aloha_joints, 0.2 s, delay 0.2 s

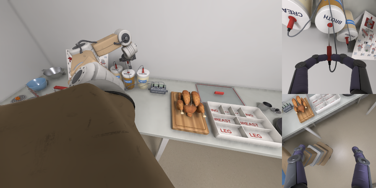R joints 19 116 19 141 -53 35 -129, 286 -292 412, 36 38 -85, 48 -86 -18, 126, tips 0 -74 146, 0 74 147. L joints -54 75 67 95 -79 -54 62, 239 800 273, 14 76 -63, -99 15 -4, 7, tips 0 13 130, 0 -11 131. Torso joints 652. Base. Head 67 45. Camera 45 77 645, 28 65 -70, 92 -39 0
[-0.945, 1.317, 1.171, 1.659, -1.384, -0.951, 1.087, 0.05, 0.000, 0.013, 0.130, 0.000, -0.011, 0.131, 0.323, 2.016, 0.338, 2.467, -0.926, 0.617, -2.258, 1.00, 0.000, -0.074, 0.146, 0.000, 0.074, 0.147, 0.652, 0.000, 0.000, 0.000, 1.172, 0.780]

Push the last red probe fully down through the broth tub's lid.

[-0.896, 1.340, 1.066, 1.575, -1.305, -0.969, 1.019, 0.00, 0.000, -0.005, 0.117, 0.000, 0.017, 0.108, 0.323, 2.016, 0.338, 2.467, -0.927, 0.617, -2.259, 1.00, 0.000, -0.074, 0.146, 0.000, 0.074, 0.147, 0.653, 0.000, 0.000, -0.001, 1.170, 0.779]
